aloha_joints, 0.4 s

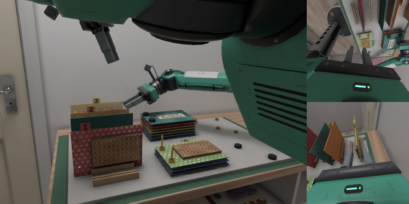R joints 62 4 -67 52 -66 52 -72, 714 162 972, 0 89 -45, 100 1 1, 31. L joints 106 69 -93 122 119 -85 120, 437 263 1176, -14 -34 -93, 92 -40 1, 28. Torso joints 720. Base. Camera -116 355 1211, 91 -33 -26, -34 -94 2
[1.852, 1.201, -1.629, 2.127, 2.085, -1.491, 2.095, 0.25, 1.078, 0.075, -1.166, 0.899, -1.160, 0.901, -1.254, 0.28, 0.720, 0.000, 0.000, 0.000]

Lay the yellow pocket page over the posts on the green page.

[1.852, 1.202, -1.629, 2.126, 2.085, -1.491, 2.093, 0.25, 1.075, 0.067, -1.170, 0.895, -1.164, 0.894, -1.252, 0.28, 0.720, 0.000, 0.000, 0.000]
